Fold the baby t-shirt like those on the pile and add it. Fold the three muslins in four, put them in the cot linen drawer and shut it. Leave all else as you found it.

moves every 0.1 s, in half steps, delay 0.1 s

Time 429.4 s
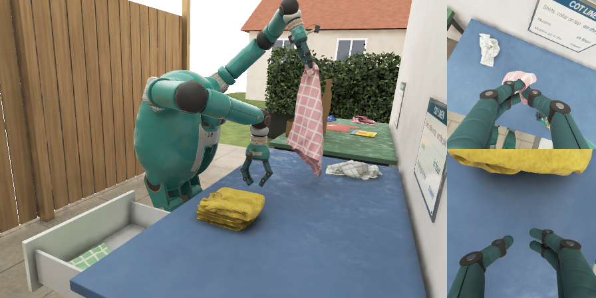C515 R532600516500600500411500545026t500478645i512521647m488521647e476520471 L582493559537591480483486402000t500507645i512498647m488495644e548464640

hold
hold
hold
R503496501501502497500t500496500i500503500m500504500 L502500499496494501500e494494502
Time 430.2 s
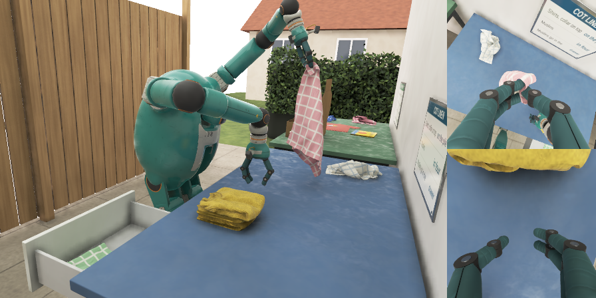C515 R533598516505600504414502550043t500469645i512529647m488529647e474519470 L583493558537591480498479402000t500507645i512498647m488495644e548463640

R509482503509510489500 L503498495487470506500
R508484504509510489500 L503498495487470506500
R507484502509510489500 L504500494487472506500
R509484501509510490500 L504500494487472506500
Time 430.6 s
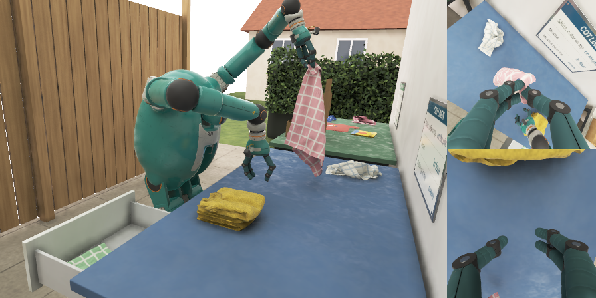C515 R535594517514599510418506557045t500468645i512530647m488530647e469519468 L583493557537591480521471407000t500507645i512498647m488496644e547463638

R509484503509510490500 L504500494487470506500
R508484506509510489500 L504500492487470506500
R508484504509510489500 L502500493487472506500
R509482503509510489500 L503500495487472504500
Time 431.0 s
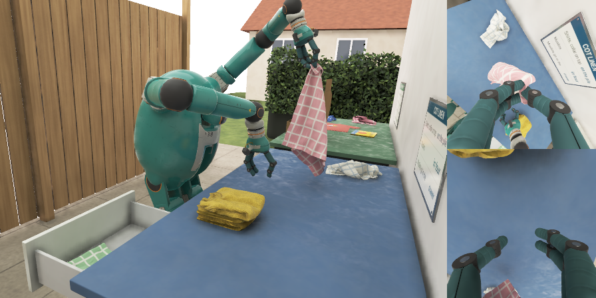C515 R537591518521597515423508563045t500468645i512530647m488530647e466518466 L584493556537591480540465415000t500507645i512498647m488496644e547462637

R509482503508510491500 L503500495487470504500m500511495
R508484504508510491500 L504500494487470506500
R508486504509510489500 L504498494487472506500
R508484504509510489500 L504500494487472506500
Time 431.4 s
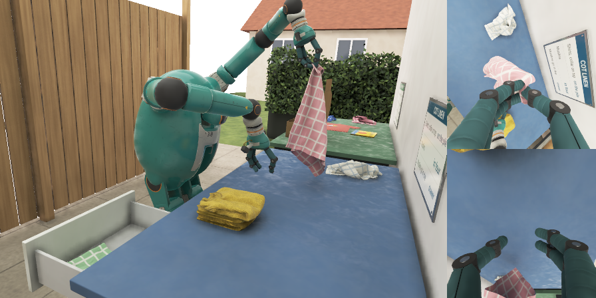C515 R540587519531593519429509570045t500468645i512530647m488530647e462518465 L585493555537591480562460432000t500507645i512498647m488496644e546462635

R507484502509510490500 L503500495487472506500e493492492
R509484503509510490500 L503500495487470506500
R509484503509510489500 L502498493487470504500
R508486504509510489500 L504502494487472506500
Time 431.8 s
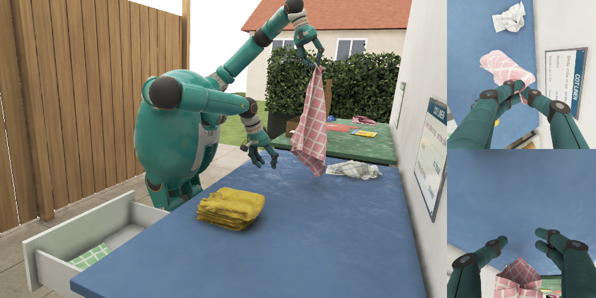C515 R542583520540589523436510576045t500468645i512530647m488530647e458518464 L586493553538591480577458452000t500507645i512498647m488496644e545461634

R508484504509510489500 L504498494487472506500
R508484504509510490500 L504498494487470506500
R508484504509510490500 L503500495487470506500
R509484503509510489500 L503500495487472506500
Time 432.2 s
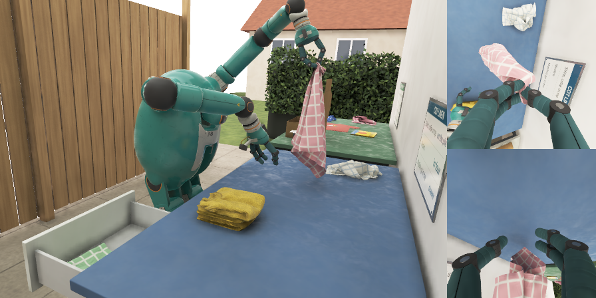C515 R543580521548584525442509581045t500468645i512530647m488530647e456518463 L587493552537591480586458472000t500507645i512498647m488496644e544461632

R509484503509510489500 L504500494487472504500
R508484504507510489500 L504500494487472504500
R508484504507510489500 L503498495487472506500
R509486503509510490500 L502498493487470506500
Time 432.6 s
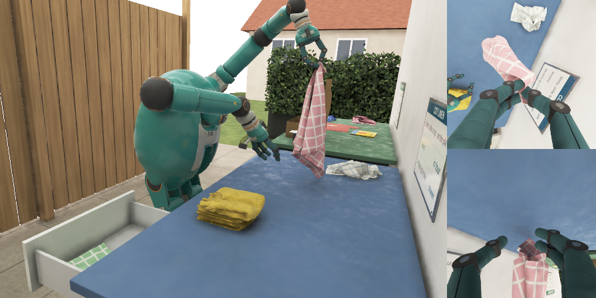C515 R545576521556578526449509585045t500468645i512530647m488530647e453518463 L587493551538590480592461495000t500507645i512498647m488496644e544461631

R510486505509510490500 L504500492487470506500
R510484505509510489500 L504500494487472506500
R508484504509510489500 L505500496487472506500
R508484504509510489500 L503500495487470506500
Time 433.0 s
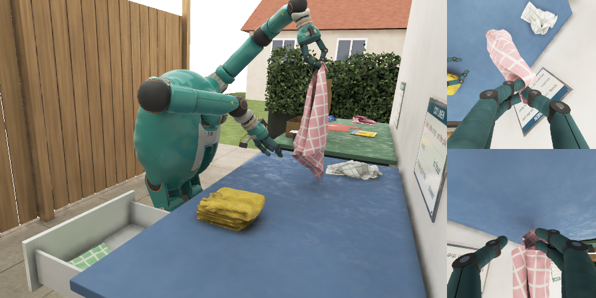C515 R548573522564572526456506590045t500468645i512530647m488530647e451519462 L588493550537591480592466519000t500507645i512498647m488496644e543461629

R508484504509510489500 L502500493487470506500
R508486504508510491500 L504500492487472506500
R509484503508510491500 L504500494487472506500
R510484505509510489500 L504500494487470504500
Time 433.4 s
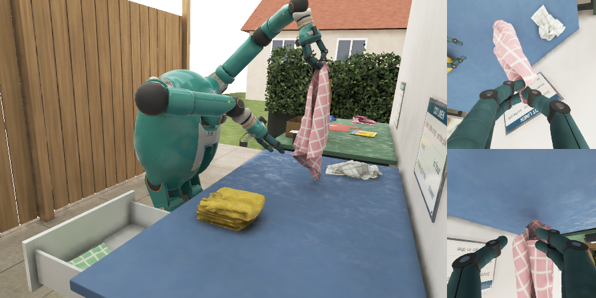C515 R550569523572565525464504593045t500468645i512530647m488530647e450521462 L589493548537591480587474542000t500507645i512498647m488496644e543461627

R508486506509510489500 L504498494487472504500
R506488504508508491500 L503498495489478506500
R505490503504506494500e501502497 L501500497493484504500e492496494
hold
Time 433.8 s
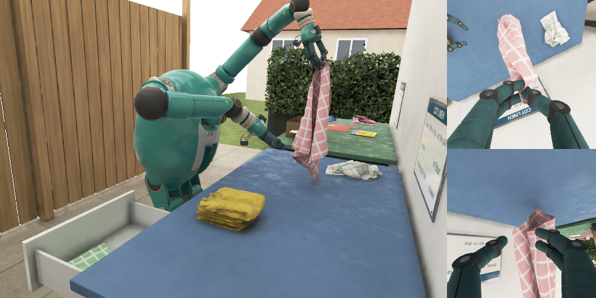C515 R552566524578558524470500595045t500468645i512530647m488530647e449525462 L590493547537591480578481560000t500507645i512498647m488496644e542461626

hold
hold
L500500500500498500500
R500502500502500499500
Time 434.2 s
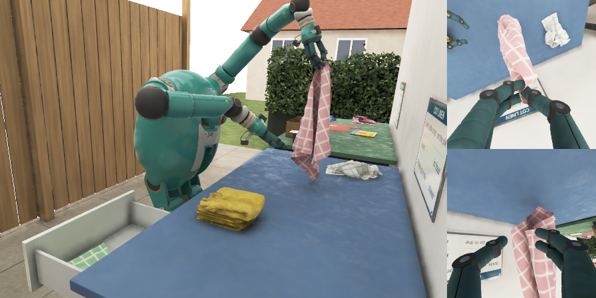C515 R552565524578558523471500596045t500468645i512530647m488530647e450524462 L590493547537591480577482562000t500507645i512498647m488496644e541460625

L500500500500500500500
L500500500
hold
hold
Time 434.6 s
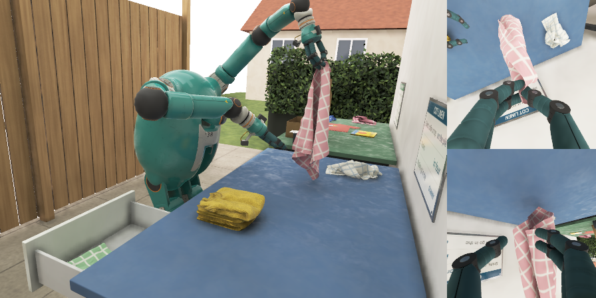C515 R552566524578557524471500596045t500468645i512530647m488530647e450524462 L590493547537591480576482562000t500507645i512498647m488496644e541460625

hold
hold
hold
hold
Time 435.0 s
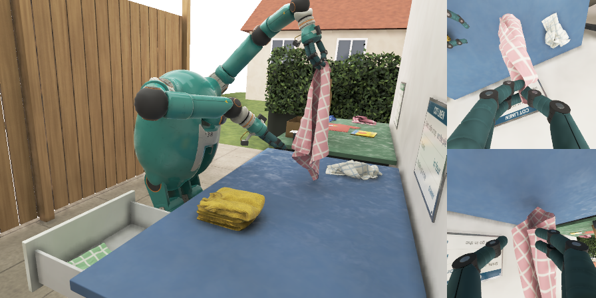C515 R552566524578557524471500596045t500468645i512530647m488530647e450524462 L590493547537591480576482562000t500507645i512498647m488496644e541460625

hold
hold
hold
hold
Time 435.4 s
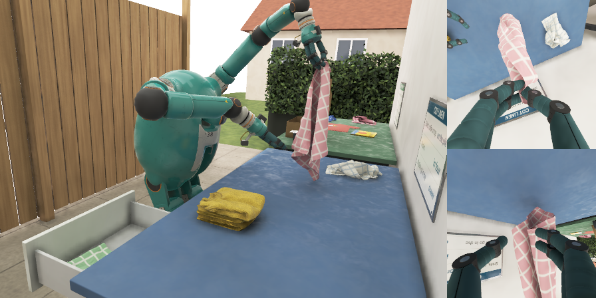C515 R552566524578557524471500596045t500468645i512530647m488530647e450524462 L590493547537591480576482562000t500507645i512498647m488496644e541460625

hold
hold
hold
hold
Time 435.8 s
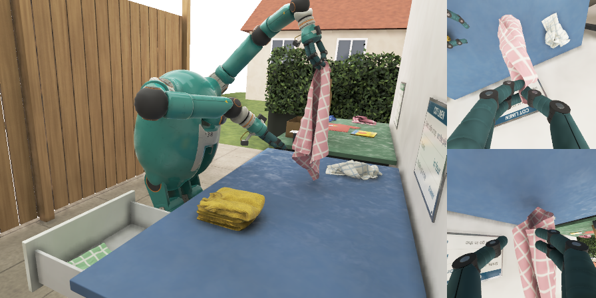C515 R552566524578557524471500596045t500468645i512530647m488530647e450524462 L590493547537591480576482562000t500507645i512498647m488496644e541460625

hold
hold
hold
hold
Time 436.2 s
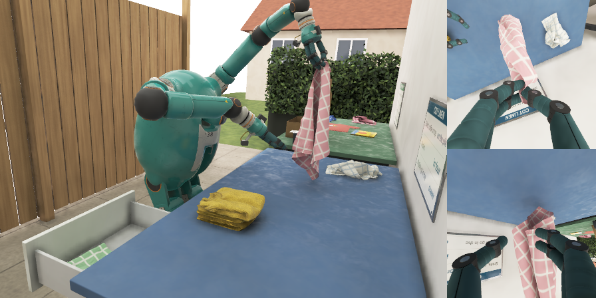C515 R552566524578557524471500596045t500468645i512530647m488530647e450524462 L590493547537591480576482562000t500507645i512498647m488496644e541460625

hold
L500500500498496501500
L500500500497490503500
L500500500493484504500
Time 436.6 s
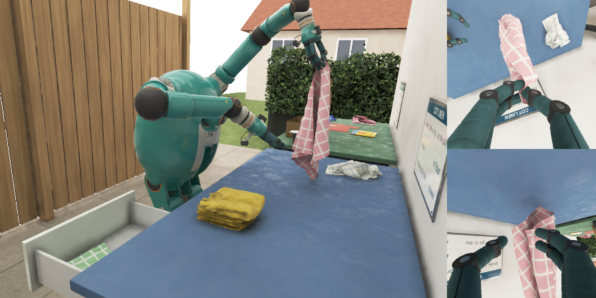C515 R552566524578557524471500596045t500468645i512530647m488530647e450524462 L590493547537591480574484565000t500507645i512498647m488496644e541460625

L500500500491480505500
L500498500491478505500
L500498500491478505500
L500500500491478505500
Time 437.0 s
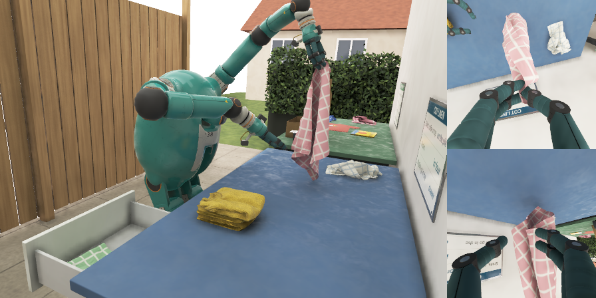C515 R552566524578557524471500596045t500468645i512530647m488530647e450524462 L590493547537591481563491577000t500507645i512498647m488496644e541460624

L500500500492478507500
L500500500492478507500
L500500500493478504500
L500500500493478504500
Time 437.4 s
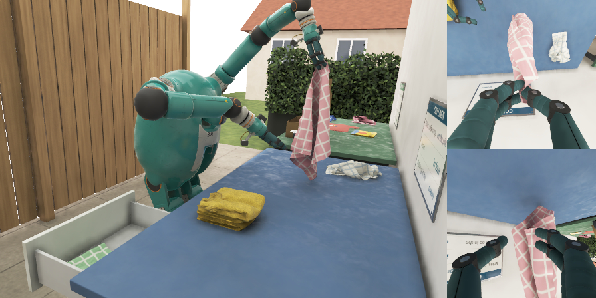C515 R552566524578557524471500596045t500468645i512530647m488530647e450524462 L590493547536592481552497586000t500507645i512498647m488496644e540460624

L500500500491478505500
L500500500491478505500
L500498500491478505500
L500498500492478507500
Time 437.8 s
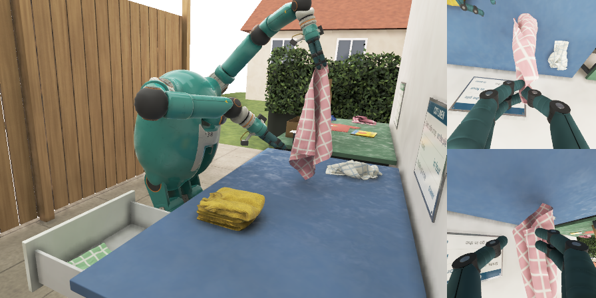C515 R552566524578557524471500596045t500468645i512530647m488530647e450524462 L590493547535592482536504593000t500507645i512498647m488496644e540460623

L500500500492478507500
L500502500491478505500
L500500500491478505500
L500498500493482504500
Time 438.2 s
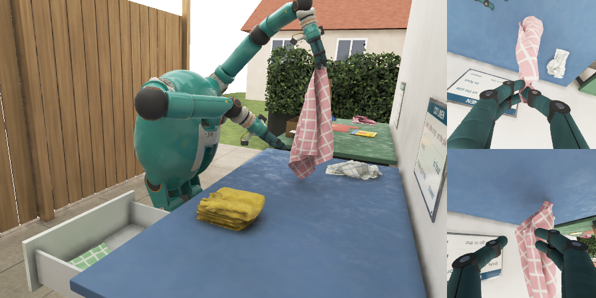C515 R552566524578557524471500596045t500468645i512530647m488530647e450524462 L590493547534592482519511597000t500507645i512498647m488496644e540460622

L500500500495488504500
hold
L500500500500498500500
hold
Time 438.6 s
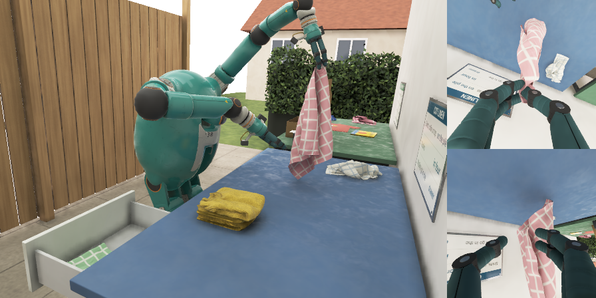C515 R552566524578557524471500596045t500468645i512530647m488530647e450524462 L590493547533593482512515598000t500507645i512498647m488496644e539460622

hold
hold
hold
hold
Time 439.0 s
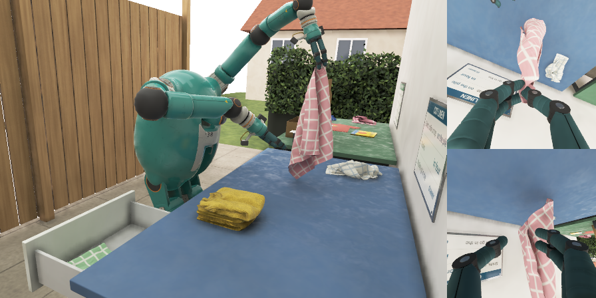C515 R552566524578557524471500596045t500468645i512530647m488530647e450524462 L590493547533593483511514598000t500507645i512498647m488496644e539460622

hold
hold
hold
hold
hold
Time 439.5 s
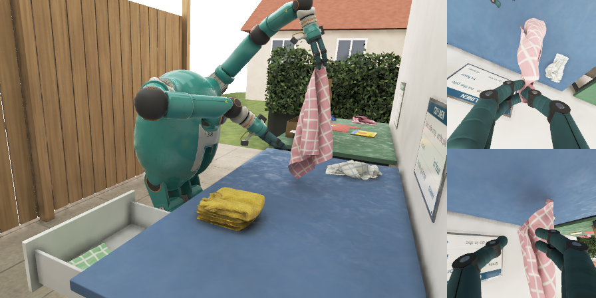C515 R552566524578557524471500596045t500468645i512530647m488530647e450524462 L590493547533593483511514598000t500507645i512498647m488496644e539460622

hold
hold
hold
hold
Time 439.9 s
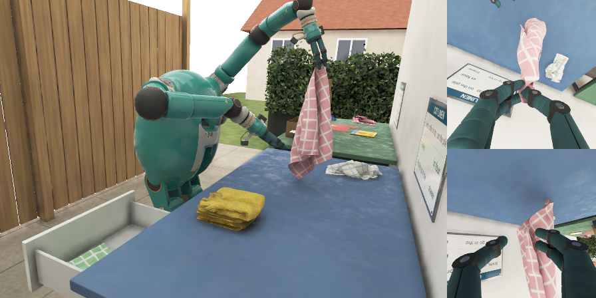C515 R552566524578557524471500596045t500468645i512530647m488530647e450524462 L590493547533593483511514598000t500507645i512498647m488496644e539460622

hold
hold
hold
hold
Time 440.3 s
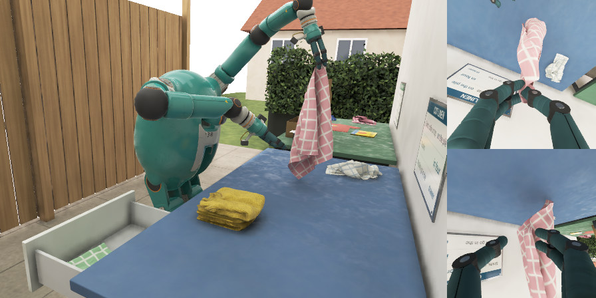C515 R552566524578557524471500596045t500468645i512530647m488530647e450524462 L590493547533593483511514598000t500507645i512498647m488496644e539460622

hold
hold
hold
hold
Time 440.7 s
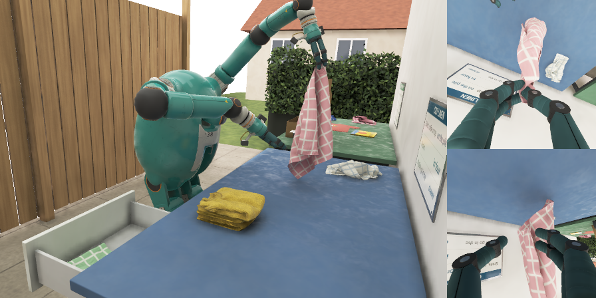C515 R552566524578557524471500596045t500468645i512530647m488530647e450524462 L590493547533593483511514598000t500507645i512498647m488496644e539460622

hold
hold
hold
hold
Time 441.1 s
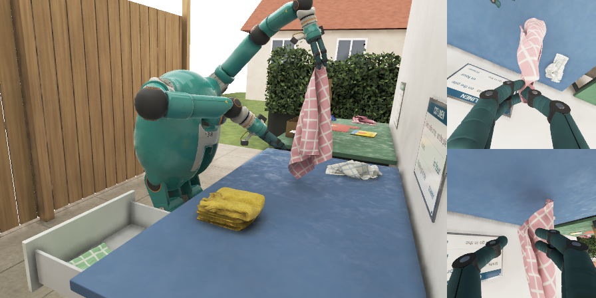C515 R552566524578557524471500596045t500468645i512530647m488530647e450524462 L590493547533593483511514598000t500507645i512498647m488496644e539460622

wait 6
R506502506499502498500t500505500i500495500m500495500
R513502513499506496500
R517504520500512494500t500505500i500495500m500495500
R523504526502514493500t500501500i500499500m500499500
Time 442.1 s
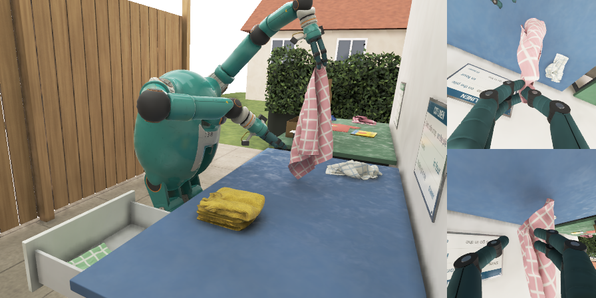C515 R553566525580556522473501596038t500472645i512527647m488527647e452527462 L590493547533593483511514598000t500507645i512498647m488496644e539460622

R527504529503514491500t500507499i500495499m500495499
R526504527501516491500t500503500i500498500m500498500
R526506527501516491500t500507498i500494499m500494499
R526504527501514491500t500499500i500500501m500500501
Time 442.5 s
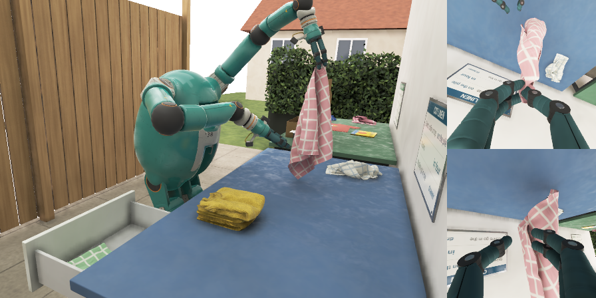C515 R559567531585551514484501599029t500477645i512523646m488523646e462536465 L590493547533593483511514598000t500507645i512498647m488496644e539460622

R520502523502512493500i500501500
R514502516502508493500t500497501i500502500
R507502508501504496500
hold
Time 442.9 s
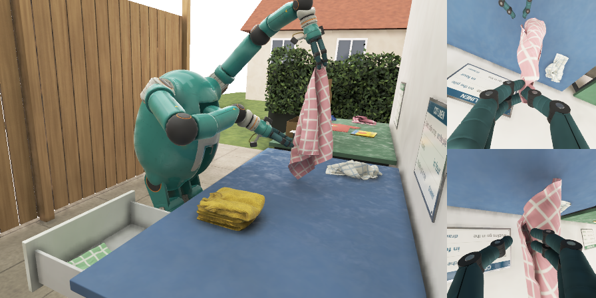C515 R564567536589545507493500600030t500476645i512523646m488523647e470545470 L590493547533593483511514598000t500507645i512498647m488496644e539460622

hold
hold
R504502499
R510506499
R517510501
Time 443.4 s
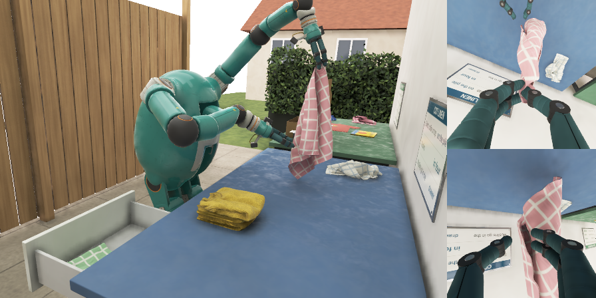C515 R564567536589545506493500600030t500476645i512523646m488523647e471545471 L590493547533593483511514598000t500507645i512498647m488496644e539460622

R521510499
R523510499
R525512498
R523512501
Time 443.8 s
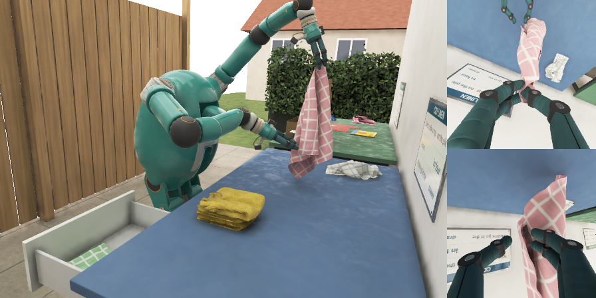C515 R568570536589545506493500600030t500476645i512523646m488523647e472546472 L590493547533593483511514598000t500507645i512498647m488496644e539460622

R523510499
R518508498
R513506500
hold
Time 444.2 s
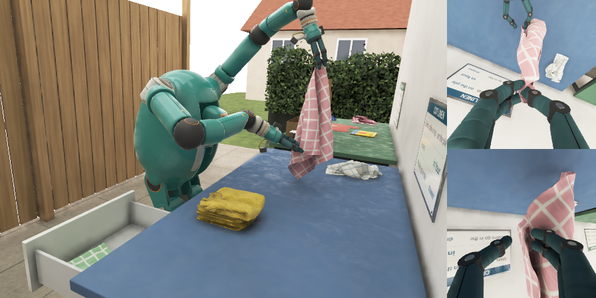C515 R574572535589545506493500600030t500476645i512523646m488523647e475548474 L590493547533593483511514598000t500507645i512498647m488496644e539460622

hold
R500500500
hold
hold
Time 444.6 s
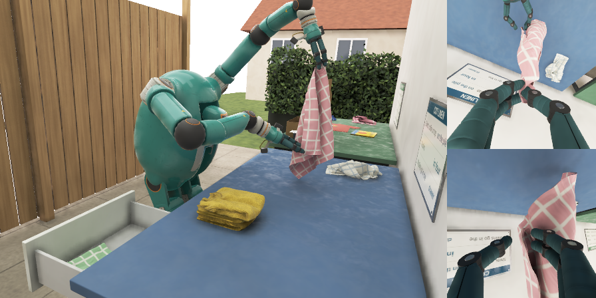C515 R574572536589545506493500600030t500476645i512523646m488523647e475548474 L590493547533593483511514598000t500507645i512498647m488496644e539460622

hold
hold
hold
hold
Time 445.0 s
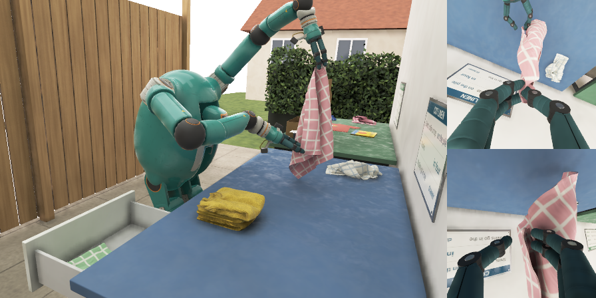C515 R574572536589545506493500600030t500476645i512523646m488523647e475548474 L590493547533593483511514598000t500507645i512498647m488496644e539460622

hold
R504502499
R506502498
R510504499
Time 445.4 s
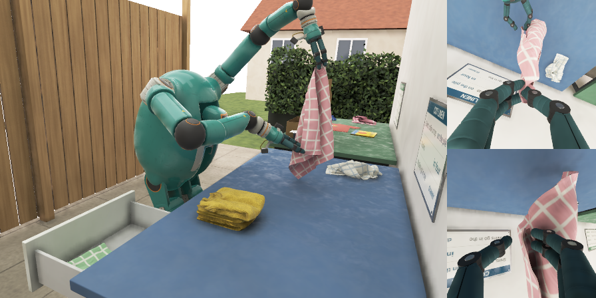C515 R575572535589545506493500600030t500476645i512523646m488523647e475548474 L590493547533593483511514598000t500507645i512498647m488496644e539460622

R514504497
R516504497
R514504497
R510504499
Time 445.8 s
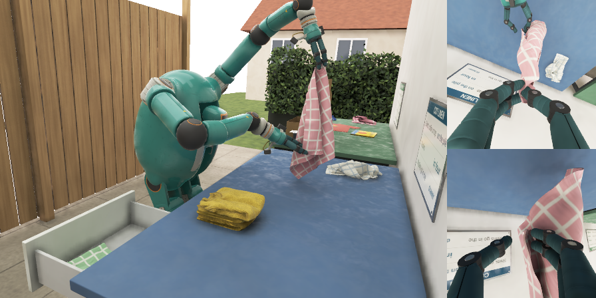C515 R577573535589545506493500600030t500476645i512523646m488523647e476548475 L590493547533593483511514598000t500507645i512498647m488496644e539460622

R508504499
hold
hold
hold
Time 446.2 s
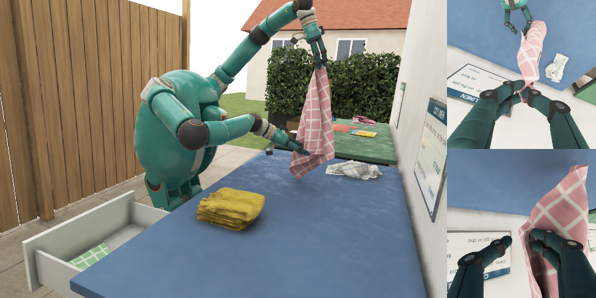C515 R579574535589545506493500600030t500476645i512523646m488523647e477549475 L590493547533593483511514598000t500507645i512498647m488496644e539460622

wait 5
R504500501t500502500i500498500m500496499
R509498501t500504500i500496500m500494499
R511498501t500504500i500496500
R511498501t500504500i500496500m500495500
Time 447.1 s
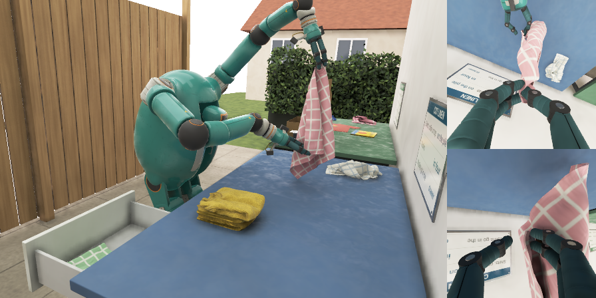C515 R580574535589545506493500600025t500478645i512521646m488519646e478548476 L590493547533593483511514598000t500507645i512498647m488496644e539460622

R506500500t500504500i500496500m500496500
Rt500504500i500496500m500496500
R500500500t500504500i500496500m500495500
Rt500504500i500496500
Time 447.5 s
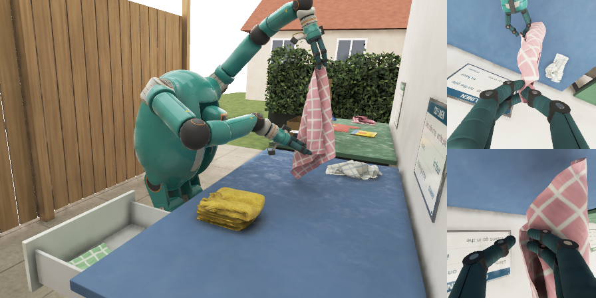C515 R581574535589545506493500600016t500482645i512517646m488515646e479548476 L590493547533593483511514598000t500507645i512498647m488496644e539460622

Rt500504500i500496500m500496500
Rt500504500i500496500m500495500
Rt500504500i500496500
Rt500504500i500496500m500495500
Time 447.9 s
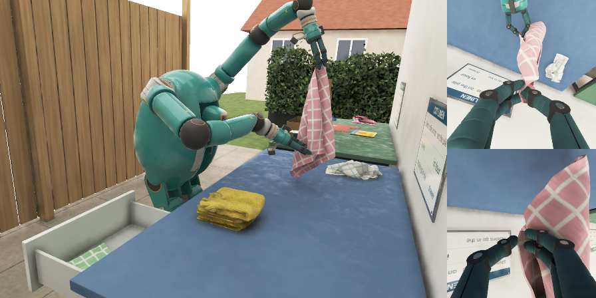C515 R581574535589545506493500600006t500488645i512512646m488509646e479548476 L590493547533593483511514598000t500507645i512498647m488496644e539460622

Rt500504500i500495500m500495500
Rt500504500i500495500m500495500
Rt500504500i500495500m500495500
Rt500504500i500495500m500495500
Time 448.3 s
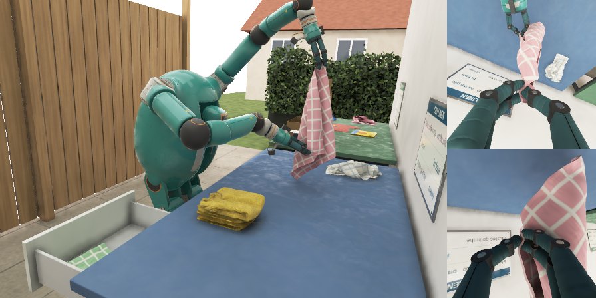C515 R581574535589545506493500600000t500492645i512507647m488505647e479548476 L590493547533593483511514598000t500507645i512498647m488496644e539460622

Rt500505500i500495500
R496498495t500506500i500494500 L501500502
R490496489499498503500t500508496i500494497m500492496 L501502502
R481492481497496505500t500518490i500486493m500484492 L501506504
